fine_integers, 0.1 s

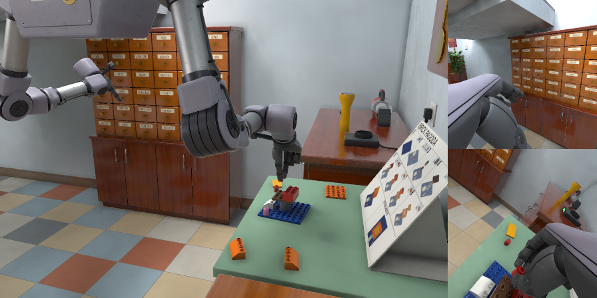R 371 -339 106, 1 1 -100, 99 15 2, 9, tips 15 33 124, 21 58 125, 5 56 125, -12 42 57, -27 39 52. L 512 436 294, 66 -9 -75, -46 -83 -31, 96, tips 15 12 123, 26 -105 124, 5 -106 125, -16 -106 122, -40 -102 103. Base. Camera -622 -661 496, 85 44 -29, 46 -89 -1
37053,-33942,10626,20382,23807,214,867,1477,3314,12399,2141,5800,12517,500,5564,12483,-1164,4165,5709,-2741,3870,5224,51157,43630,29408,-26957,8586,-10613,9600,1500,1197,12309,2592,-10541,12444,500,-10618,12530,-1612,-10639,12166,-3972,-10202,10318,0,0,0

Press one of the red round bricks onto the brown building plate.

37391,-33889,9158,20383,23806,206,0,1516,3985,12243,2150,5442,12397,500,5170,12313,-1150,4163,5703,-2736,3950,5159,51138,43626,29396,-26968,8600,-10615,9600,1500,1195,12310,2592,-10540,12445,500,-10616,12531,-1612,-10638,12166,-3972,-10201,10319,-3,-7,0
